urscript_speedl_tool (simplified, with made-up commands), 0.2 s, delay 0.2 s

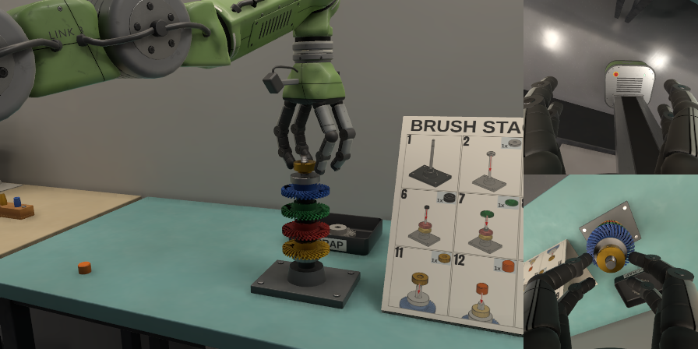R 75 155 748, -1 100 -1, -65 0 76, 44, tips 18 -30 147, 18 30 146, -18 29 146, -18 -29 147. L -663 194 652, 0 100 0, 99 0 -11, 126, tips 18 74 147, 18 -74 147, -18 -74 147, -18 74 147. Base. Camera 360, -1 23 97, 100 4 0

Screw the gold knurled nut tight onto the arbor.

right: speedl(in_tool([0.009, 0.038, 0.002, 0.00, -0.03, -2.25]), a=5)
right: rq_move(167)
right: set_thumb([0.000, 0.000, 0.000])
right: set_index([0.000, 0.000, 0.000])
right: set_middle([0.000, 0.000, 0.000])
right: set_ring([0.000, 0.000, 0.000])
left: speedl(in_tool([0.000, 0.000, 0.000, 0.00, 0.00, 0.00]), a=5)
left: rq_move(0)
left: set_thumb([0.000, 0.000, 0.000])
left: set_index([0.000, 0.000, 0.000])
left: set_middle([0.000, 0.000, 0.000])
left: set_ring([0.000, 0.000, 0.000])
set_base([0.000, 0.000, 0.00])
